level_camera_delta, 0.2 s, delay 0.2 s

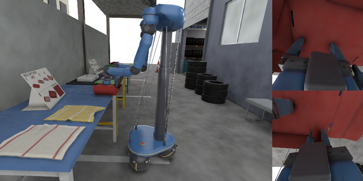R -217 385 1616, -1 100 1, -28 -1 96, 26. L -290 417 1477, 0 100 0, 3 0 100, 94. Base. Camera 1232, 1 26 97, 100 -3 0

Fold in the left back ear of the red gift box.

R498501499499501499496 L501512500500500499500 B500500500
